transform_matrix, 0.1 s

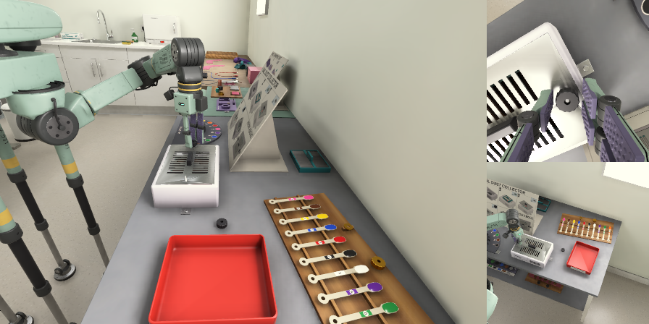R 625 63 97, 0 0 -100, 32 95 0, 31. Base. Camera 830 -598 415, -6 86 -50, 99 10 5
matrix: -0.948 0.317 0.000 0.625 0.317 0.948 -0.002 0.063 -0.001 -0.002 -1.000 0.097; gripper: 0.031
base: 0.000 0.000 0.000

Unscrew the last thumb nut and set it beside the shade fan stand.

matrix: -0.952 0.306 0.000 0.625 0.306 0.952 -0.002 0.063 -0.001 -0.002 -1.000 0.097
